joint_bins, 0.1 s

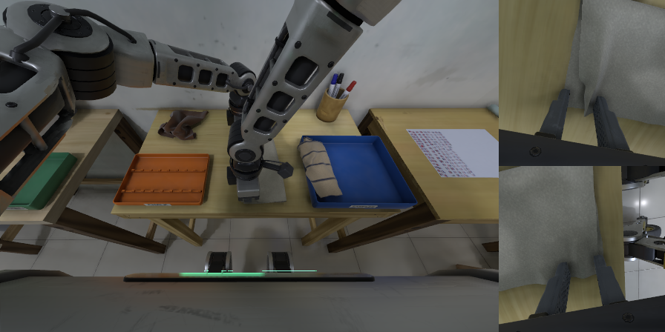R joints 125 -17 -144 112 124 -24 173, 309 5 20, 0 0 -100, -100 -8 0, 30. L joints 94 4 -121 65 -73 64 -29, 510 21 19, 0 0 -100, -100 -9 0, 30. Torso joints 335. Base. Head 0 56. Camera 111 0 446, 56 0 -83, 0 -100 0

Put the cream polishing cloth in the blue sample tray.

131 130 131 130 129 126 127 70 130 129 129 129 129 130 128 70 128 128 128 128 128 128
